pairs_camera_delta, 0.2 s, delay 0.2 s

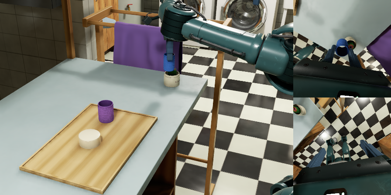R 426 -353 1326, 0 88 47, 75 -31 58, 110. L 83 -157 1354, 1 89 46, -1 -46 89, 40. Base. Camera 633, 0 -88 -47

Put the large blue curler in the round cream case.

R: position x=+0 y=+0 z=+0 | L: position x=+15 y=-14 z=+39 rotation rx=+0.4 ry=+0.0 rz=+0.1 grip=-10 | base forward=+0 left=+0 turn_left=+0.0
